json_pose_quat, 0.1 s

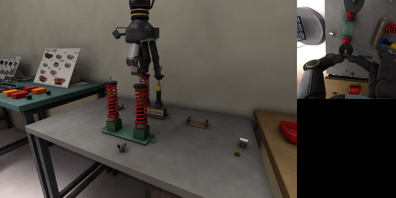R 644 -15 263, 0 0 -100, 100 1 0, 9, tips 0 -19 159, 30 95 176, 0 13 161, -30 95 176. Camera 141 -244 343, 89 35 -30, 37 -93 0
{"arm": {"position": [0.644, -0.015, 0.263], "rotation": [0.000, 0.705, 0.709, 0.000], "gripper": 0.009, "thumb": [0.000, -0.019, 0.159], "index": [0.030, 0.095, 0.176], "middle": [0.000, 0.013, 0.161], "ring": [-0.030, 0.095, 0.176]}}

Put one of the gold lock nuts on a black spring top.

{"arm": {"position": [0.643, -0.013, 0.256], "rotation": [-0.002, 0.705, 0.709, 0.001], "gripper": 0.000, "thumb": [0.000, -0.007, 0.152], "index": [0.030, 0.094, 0.177], "middle": [0.000, -0.004, 0.150]}}
